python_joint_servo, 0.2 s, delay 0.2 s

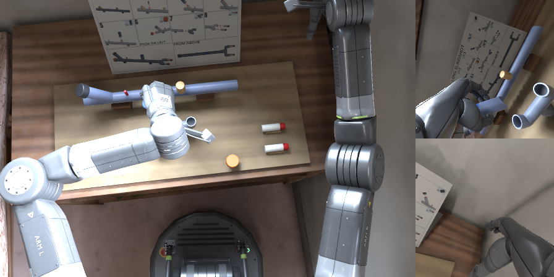R joints 90 17 -40 37 36 -76 15, 741 -274 276, 5 -1 -100, 99 -11 5, 96, tips 15 -12 123, 21 106 124, 4 106 125, -13 107 122, -28 104 102. L joints 87 28 -85 105 35 -99 56, 543 132 173, 14 45 -88, -99 12 -10, 26, tips 15 -25 124, 24 -66 125, 6 -66 125, -10 -43 56, -22 -42 51. Torso joints 277. Base. Camera 267 -2 1019, 21 -1 -98, -2 -100 1
right.servo_j([1.571, 0.295, -0.705, 0.652, 0.629, -1.323, 0.257])
right.gripper.move(0.096)
right.move_thumb(0.015, -0.012, 0.123)
right.move_index(0.021, 0.106, 0.124)
right.move_middle(0.004, 0.106, 0.125)
right.move_ring(-0.013, 0.107, 0.122)
right.move_little(-0.028, 0.104, 0.102)
left.servo_j([1.515, 0.490, -1.477, 1.837, 0.618, -1.731, 0.971])
left.gripper.move(0.026)
left.move_thumb(0.015, -0.025, 0.124)
left.move_index(0.024, -0.066, 0.125)
left.move_middle(0.006, -0.066, 0.125)
left.move_ring(-0.010, -0.043, 0.056)
left.move_little(-0.022, -0.042, 0.051)
torso.move(0.277)
base.move(0.000, 0.000, 0.000)

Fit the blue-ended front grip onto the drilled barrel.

right.servo_j([1.571, 0.296, -0.704, 0.653, 0.629, -1.324, 0.258])
left.servo_j([1.598, 0.167, -1.611, 1.436, 0.561, -1.765, 0.758])
left.gripper.move(0.011)
left.move_thumb(0.016, -0.037, 0.121)
left.move_index(0.023, -0.059, 0.123)
left.move_middle(0.006, -0.060, 0.123)
left.move_little(-0.021, -0.041, 0.051)
